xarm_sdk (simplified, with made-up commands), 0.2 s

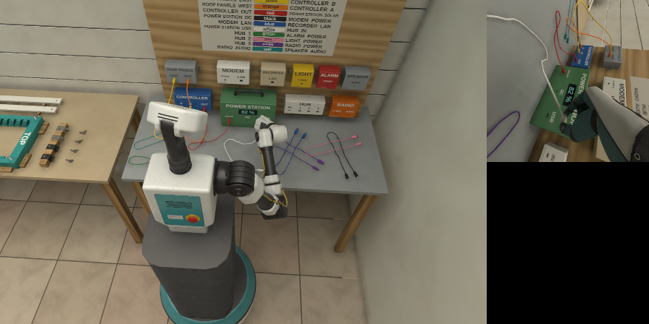R 531 -282 975, 74 -30 -61, 36 93 -2, 5, tips 14 32 124, 16 59 126, 6 45 63, -10 43 57, -22 42 51. Base. Camera -600 -215 2168, 60 2 -80, 6 -100 1
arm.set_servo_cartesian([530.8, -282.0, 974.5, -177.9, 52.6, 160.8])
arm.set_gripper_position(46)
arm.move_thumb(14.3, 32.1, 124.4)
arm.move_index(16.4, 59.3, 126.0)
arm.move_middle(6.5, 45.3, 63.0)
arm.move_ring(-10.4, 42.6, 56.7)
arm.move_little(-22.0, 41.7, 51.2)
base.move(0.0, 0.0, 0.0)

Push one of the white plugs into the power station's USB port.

arm.set_servo_cartesian([534.8, -288.2, 970.7, -178.2, 52.3, 160.5])
arm.set_gripper_position(0)
arm.move_thumb(15.4, 41.6, 121.7)
arm.move_index(17.5, 50.4, 123.1)
arm.move_ring(-10.0, 42.6, 56.0)
arm.move_little(-21.3, 40.9, 52.0)
